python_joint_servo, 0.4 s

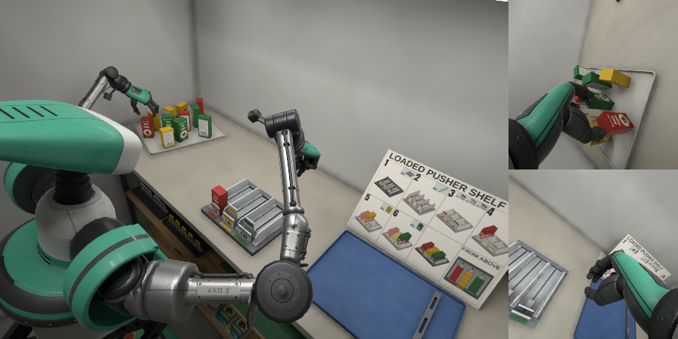R joints 117 58 -72 102 80 -93 43, 542 -237 280, -1 1 -100, 100 0 -1, 15, tips 16 32 124, 23 61 126, 7 62 125, -10 40 66, -21 39 60. L joints 62 67 -11 60 83 -88 -73, 545 597 141, 24 22 -95, -67 74 0, 56, tips 15 -11 124, 24 -83 126, 6 -82 125, -10 -41 66, -21 -39 59. Torso joints 189. Base. Camera -18 -588 772, 60 53 -60, 70 -72 6
right.servo_j([2.047, 1.009, -1.253, 1.783, 1.395, -1.615, 0.743])
right.gripper.move(0.015)
right.move_thumb(0.016, 0.032, 0.124)
right.move_index(0.023, 0.061, 0.126)
right.move_middle(0.007, 0.062, 0.125)
right.move_ring(-0.010, 0.040, 0.066)
right.move_little(-0.021, 0.039, 0.060)
left.servo_j([1.088, 1.164, -0.186, 1.049, 1.451, -1.534, -1.280])
left.gripper.move(0.056)
left.move_thumb(0.015, -0.011, 0.124)
left.move_index(0.024, -0.083, 0.126)
left.move_middle(0.006, -0.082, 0.125)
left.move_ring(-0.010, -0.041, 0.066)
left.move_little(-0.021, -0.039, 0.059)
torso.move(0.189)
base.move(0.000, 0.000, 0.000)

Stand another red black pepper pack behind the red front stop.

right.move_little(-0.021, 0.039, 0.059)
left.servo_j([1.153, 1.147, -0.212, 0.948, 1.399, -1.520, -1.339])
left.gripper.move(0.057)
left.move_middle(0.006, -0.083, 0.125)
left.move_ring(-0.010, -0.040, 0.066)
left.move_little(-0.021, -0.040, 0.058)
